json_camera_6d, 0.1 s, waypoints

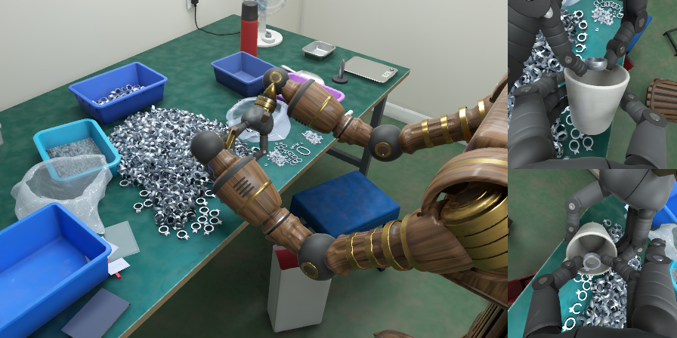R -33 -32 1203, -41 91 -4, -88 -40 -26, 25, tips 0 -23 145, 23 88 140, 0 20 146, -23 87 140. L -56 12 1194, 20 26 94, 88 38 -30, 70, tips 0 47 145, 23 -41 146, 0 -41 147, -23 -41 146. Camera 887, 3 -77 -63
{"right": {"position": [-0.033, -0.032, 1.203], "rotation": [0.251, 0.071, -0.965, -0.878, -0.403, -0.258], "gripper": 0.025, "thumb": [0.000, -0.023, 0.145], "index": [0.023, 0.088, 0.140], "middle": [0.000, 0.020, 0.146], "ring": [-0.023, 0.087, 0.140]}, "left": {"position": [-0.056, 0.012, 1.194], "rotation": [0.434, -0.888, 0.151, 0.877, 0.379, -0.295], "gripper": 0.070, "thumb": [0.000, 0.047, 0.145], "index": [0.023, -0.041, 0.146], "middle": [0.000, -0.041, 0.147], "ring": [-0.023, -0.041, 0.146]}}

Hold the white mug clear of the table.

{"right": {"position": [-0.034, -0.028, 1.202], "rotation": [0.249, 0.067, -0.966, -0.878, -0.405, -0.254], "gripper": 0.011, "thumb": [0.000, -0.019, 0.144], "index": [0.023, 0.093, 0.137], "middle": [0.000, 0.015, 0.145], "ring": [-0.023, 0.086, 0.140]}, "left": {"position": [-0.055, 0.012, 1.193], "rotation": [0.434, -0.888, 0.152, 0.877, 0.379, -0.295], "gripper": 0.055, "thumb": [0.000, 0.021, 0.141], "index": [0.023, -0.027, 0.144], "middle": [0.000, -0.026, 0.145], "ring": [-0.023, -0.027, 0.144]}}
